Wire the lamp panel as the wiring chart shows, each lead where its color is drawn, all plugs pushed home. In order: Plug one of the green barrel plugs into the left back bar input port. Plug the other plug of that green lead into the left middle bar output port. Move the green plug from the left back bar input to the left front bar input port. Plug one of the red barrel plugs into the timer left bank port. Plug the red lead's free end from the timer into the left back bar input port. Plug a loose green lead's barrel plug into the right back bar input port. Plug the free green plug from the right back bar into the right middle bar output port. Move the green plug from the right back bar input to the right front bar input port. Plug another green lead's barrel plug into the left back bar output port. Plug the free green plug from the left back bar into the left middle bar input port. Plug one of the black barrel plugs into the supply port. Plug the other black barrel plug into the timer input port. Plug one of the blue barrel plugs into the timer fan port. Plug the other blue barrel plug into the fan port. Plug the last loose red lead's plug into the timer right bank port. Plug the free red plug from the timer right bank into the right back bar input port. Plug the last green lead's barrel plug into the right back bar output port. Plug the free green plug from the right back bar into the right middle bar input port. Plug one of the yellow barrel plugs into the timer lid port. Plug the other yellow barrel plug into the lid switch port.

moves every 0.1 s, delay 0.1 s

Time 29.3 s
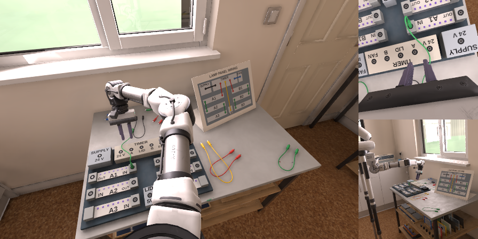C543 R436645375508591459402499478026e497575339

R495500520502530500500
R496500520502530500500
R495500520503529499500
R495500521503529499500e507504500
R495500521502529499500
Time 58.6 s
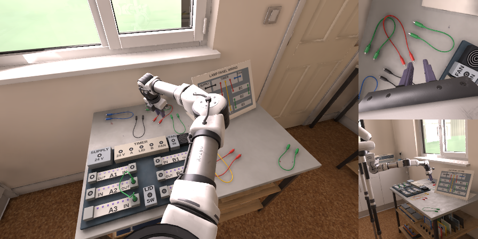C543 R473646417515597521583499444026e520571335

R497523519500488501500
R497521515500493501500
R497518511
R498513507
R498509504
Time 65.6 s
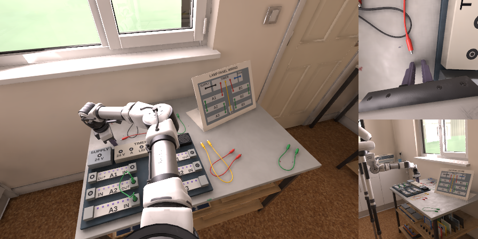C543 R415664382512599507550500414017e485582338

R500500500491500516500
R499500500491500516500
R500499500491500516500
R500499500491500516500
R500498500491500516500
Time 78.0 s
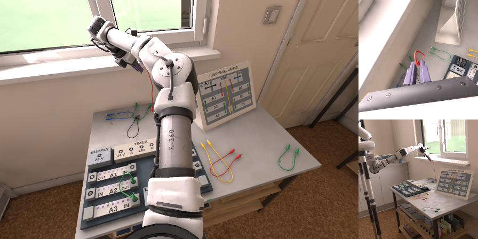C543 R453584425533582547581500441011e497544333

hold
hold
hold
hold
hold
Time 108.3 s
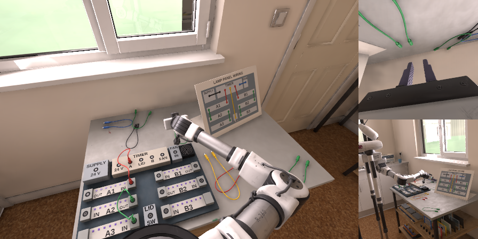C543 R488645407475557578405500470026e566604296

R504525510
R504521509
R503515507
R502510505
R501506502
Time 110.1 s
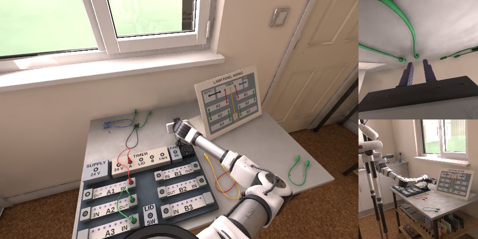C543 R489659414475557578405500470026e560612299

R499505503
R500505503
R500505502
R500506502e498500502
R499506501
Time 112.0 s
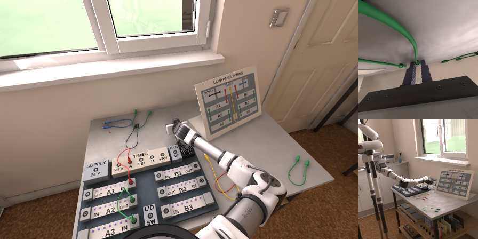C543 R488663416475557578405500470012e558614300

hold
R500499499
R500496499500499500500
R500492500498498500500
R499489500496497499500
R499486499494495498500
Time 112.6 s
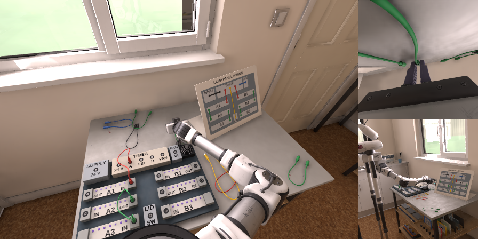C543 R488661416474558577405500468010e559612300

R498484498492493497500
R499480498490491496500
R498478497487490494500
R499474497485488493500
R498471497484486491500
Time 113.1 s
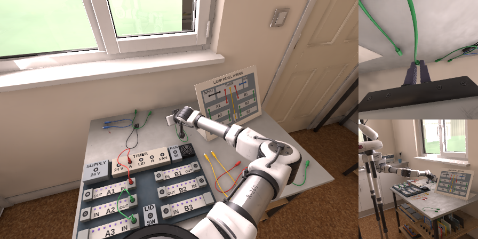C543 R488651415469572562411500455010e560588308

R498468496483484489500
R498468495481483487500
R499469494480482485500
R499469494481481484500
R500468495483481483500
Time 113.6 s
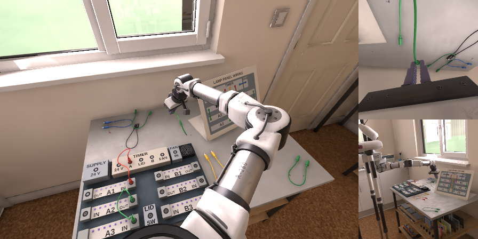C543 R487635413475593527428500431010e550568319

R502468496484481481500
R503467496485482480500
R503467496486482479500
R504466497488482478500
R504466499490481477500
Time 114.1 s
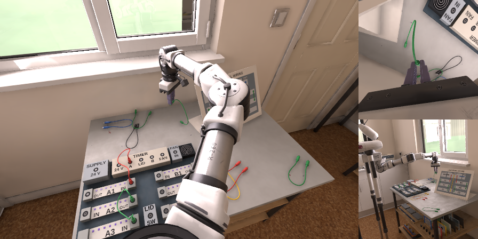C543 R487618411503600498455499411010e528557330

R503467498492481477500
R500469497494480478500
R495473496496479480500
R490476495498478482500
R485482494499477485500
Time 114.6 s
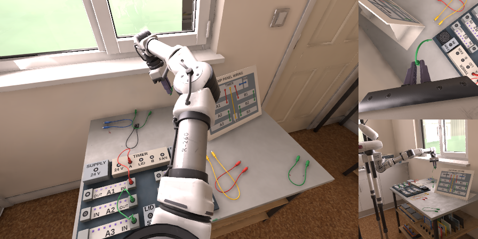C543 R487602409541591495489500401010e509549333

R483488494500478488500
R480498493501479491500
R479507492501479494500
R479514492501480496500
R479519491500483499500
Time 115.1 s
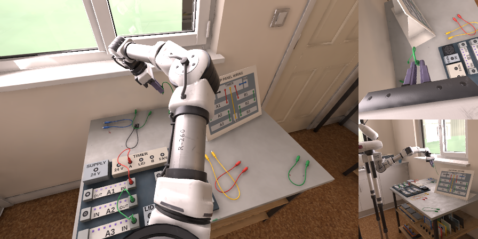C543 R477599405554582516528500404010e507541331

R480522492500485500500
R483522493500488500500e508512503
R488523491500491500500e511516504
R494525486500494501500
R498525478500496501500
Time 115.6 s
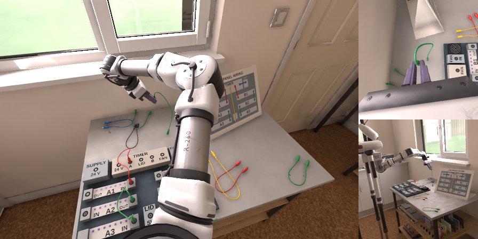C543 R469611401550582528549500413010e510544331

R501524469500497500500
R503521460
R505518451
R507516446e526508495
R507516444e525512496
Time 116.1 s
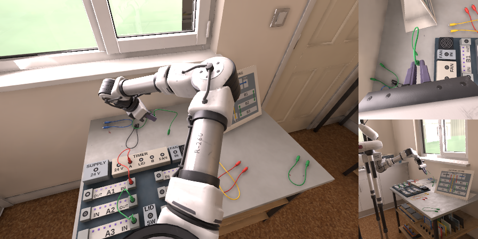C543 R470622381549582530552501415010e518544329

R507518445e519509496
R506519445e513503496
R506520446499500500500e509505498
R506522448
R505524453
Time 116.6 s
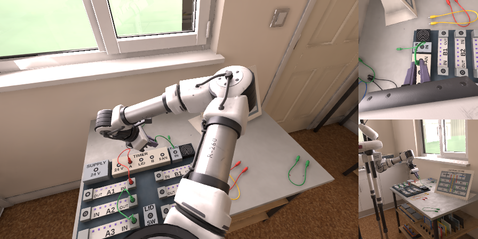C543 R473632353549582530552501415010e528548327

R505525459
R504523467e493507505
R503521475e491505505
R501517483
R501513490
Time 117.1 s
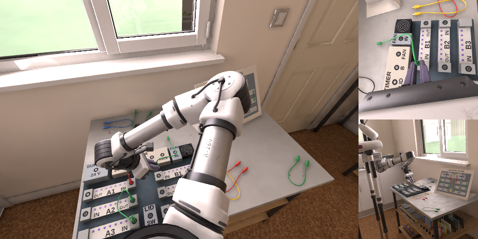C543 R476644336549582530552500415010e526552329

R500508495
hold
R500501500
hold
hold
R500503500
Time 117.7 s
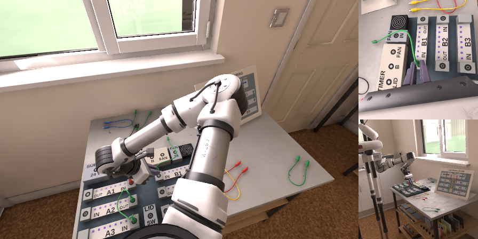C543 R476647334549582530552500415010e525555330

R500506500
R500507500
R500506500
R500506500
R500506500
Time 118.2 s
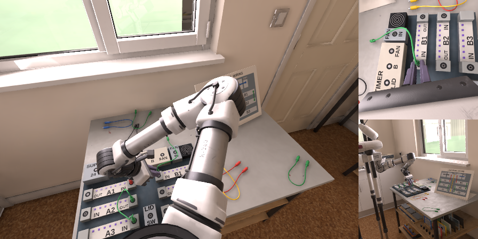C543 R476649334549582530552500415010e525556331

R500507500
R500507500
R500508500
R500509500
R500511500
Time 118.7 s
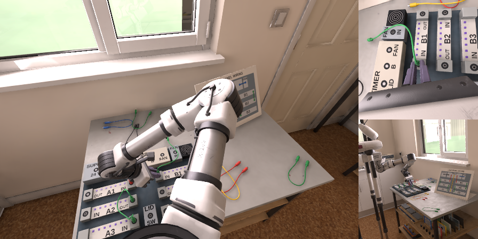C543 R476652334549582530552500415010e524559332

R500511500
R500509500
R500507500
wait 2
R500504500
R500501500
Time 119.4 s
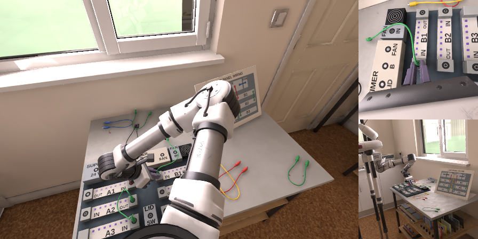C543 R476654334550581530552500415010e522560333

R500500500
R500499500
hold
R500498500
hold
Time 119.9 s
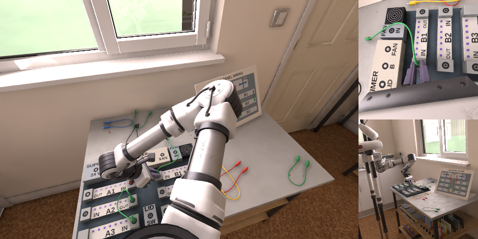C543 R476654334549582530552500415010e524559332

hold
R500500500
hold
hold
hold
R500500500500500500516
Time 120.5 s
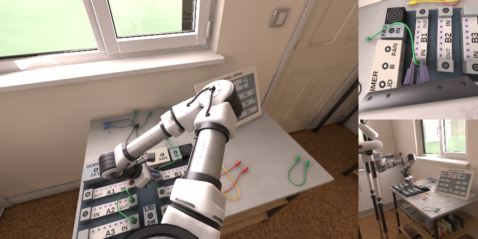C543 R476654334549582530552500415010e524559332

hold
hold
hold
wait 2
R499498499
R497494498
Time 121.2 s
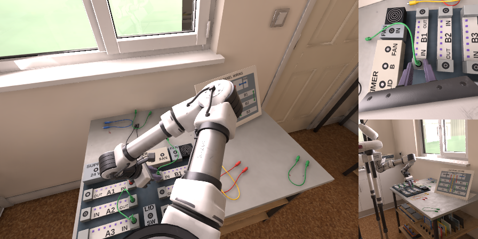C543 R476654334549582530552500415026e524559332

R494488497
R493482498500502500500
R493474500500504501500
R493464504499506502500
R494457509498509503500
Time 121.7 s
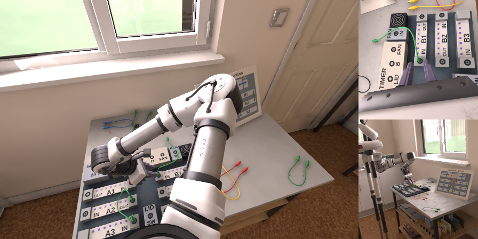C543 R473644333549583528549500413026e523555331

R497455516498512504500
R501457525498514505500
R504462535498516505500e517489488
R506472543498517506500
R507488548498517506500
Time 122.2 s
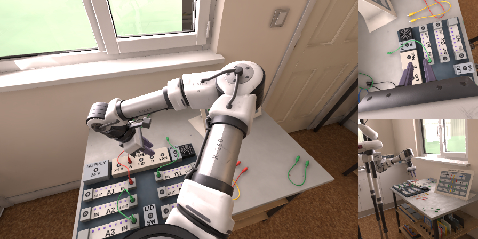C543 R472623345547587513527500404026e530544325

R507503551499517506500
R506519550500518506500
R506531548500517506500
R505540545501516506500
R505541541501515506500
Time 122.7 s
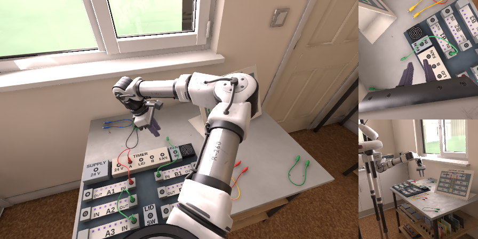C543 R476629370538592498496499400026e531552327

R504536534502513505500
R503528528502510504500
R501520521502507502500
R501512514501504501500
R500505506501502501500
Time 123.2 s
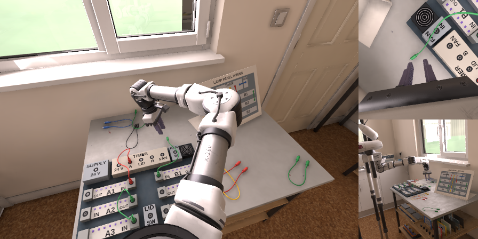C543 R477643385531595493477500403026e526565332

R501502502
hold
R500500500
R500500499500502501500
R500499499501506504500
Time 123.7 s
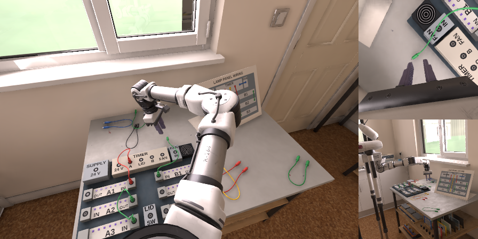C543 R477644386530595493476500403026e526566332

R501500498502512508500
R501499498504519512500
R502499497507524514500
R502499497509526514500
R502499498510526514500
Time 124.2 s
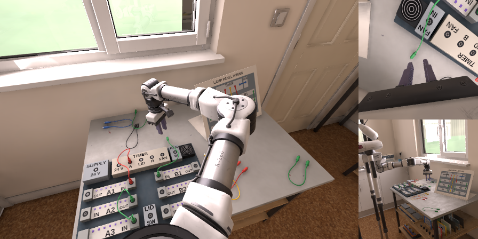C543 R478644385510599494448500414026e535568328

R502498499510526513500
R503498500512525512500
R504498500513525511500e529505478
R504498500514525510500e527506478
R505501501513524508500e522505481
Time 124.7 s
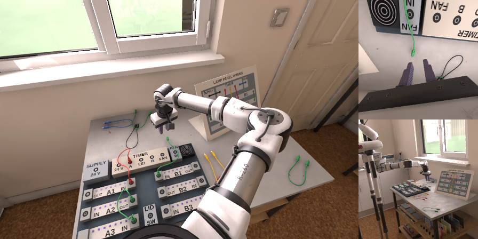C543 R479643385490598515416500446026e551569318

R505506500512521506500e515504486
R505513500510517504500
R505520499508512503500
R504526499505508502500
R504527499504506501500
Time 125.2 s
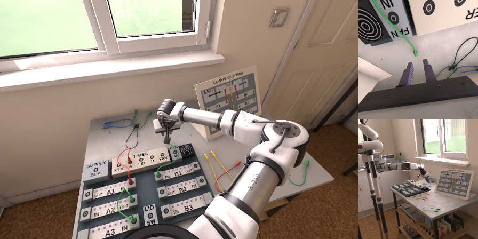C543 R482649385490593536403499474026e559573311

R503523499503504500500
R502516499502503500500
hold
R500502500
hold
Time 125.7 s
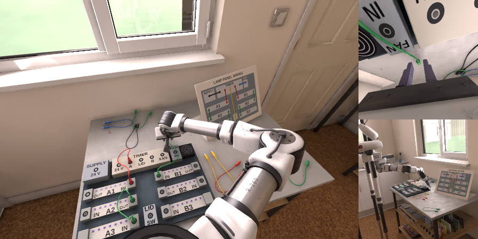C543 R483657385491591540402500480026e559579311

hold
R500501500
R500502502
R499504503
R499504503499501500500
R500504503
R500503504
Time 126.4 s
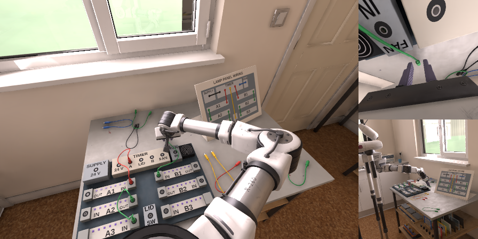C543 R483659386492592539402499481026e559580311

R499504504
R499504503500501499500
R500504503
R500504503
R499504503
